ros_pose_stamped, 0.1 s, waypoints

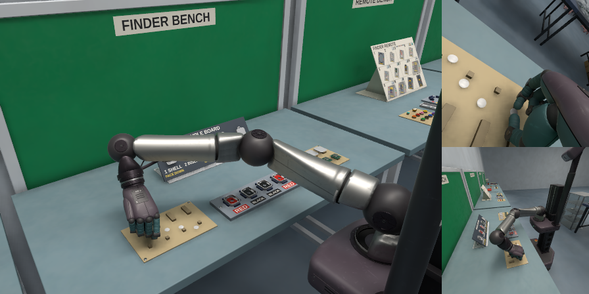R 447 423 16, 0 4 -100, -100 10 0, 1, tips 17 34 106, 18 57 108, 7 44 66, -10 42 58, -21 41 53. Base. Camera -222 682 625, 72 -53 -46, -60 -80 -1
pose: {position: {x: 0.4466, y: 0.4227, z: 0.0165}, orientation: {x: -0.672, y: 0.740, z: 0.015, w: 0.016}}
gripper: {position: 0.0013}
thumb: {thumb_x: 0.0174, thumb_y: 0.0344, thumb_z: 0.1064}
index: {index_x: 0.0185, index_y: 0.0569, index_z: 0.1076}
middle: {middle_x: 0.0065, middle_y: 0.0444, middle_z: 0.0656}
ring: {ring_x: -0.0097, ring_y: 0.0418, ring_z: 0.0584}
little: {little_x: -0.0214, little_y: 0.0410, little_z: 0.0531}
base: {forward: 0.0000, left: 0.0000, turn_left: 0.000}

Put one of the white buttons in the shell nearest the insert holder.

pose: {position: {x: 0.4438, y: 0.3448, z: 0.0494}, orientation: {x: -0.592, y: 0.805, z: 0.009, w: -0.010}}
gripper: {position: 0.0000}
thumb: {thumb_x: 0.0176, thumb_y: 0.0370, thumb_z: 0.1050}
index: {index_x: 0.0194, index_y: 0.0542, index_z: 0.1067}
middle: {middle_x: 0.0065, middle_y: 0.0445, middle_z: 0.0656}
ring: {ring_x: -0.0099, ring_y: 0.0416, ring_z: 0.0585}
little: {little_x: -0.0211, little_y: 0.0407, little_z: 0.0535}
base: {forward: 0.0000, left: 0.0002, turn_left: 0.001}
